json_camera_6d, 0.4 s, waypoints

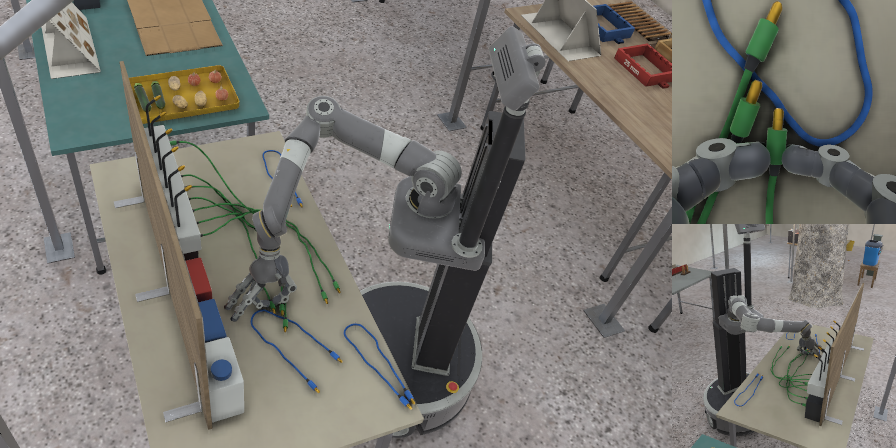R -199 242 2003, -5 88 47, -90 16 -40, 8, tips 0 -22 156, 30 117 163, 0 9 159, -30 117 163. Base. Camera 2454, 9 -68 -73
{"arm": {"position": [-0.199, 0.242, 2.003], "rotation": [0.433, 0.448, -0.782, -0.900, 0.163, -0.405], "gripper": 0.008, "thumb": [0.000, -0.022, 0.156], "index": [0.030, 0.117, 0.163], "middle": [0.000, 0.009, 0.159], "ring": [-0.030, 0.117, 0.163]}, "base": [0.000, 0.000, 0.000]}

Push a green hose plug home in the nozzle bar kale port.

{"arm": {"position": [-0.202, 0.246, 2.006], "rotation": [0.444, 0.451, -0.774, -0.893, 0.161, -0.419], "gripper": 0.000, "thumb": [0.000, -0.014, 0.154], "index": [0.030, 0.114, 0.165], "middle": [0.000, -0.001, 0.154], "ring": [-0.030, 0.114, 0.165]}, "base": [0.000, 0.000, 0.001]}
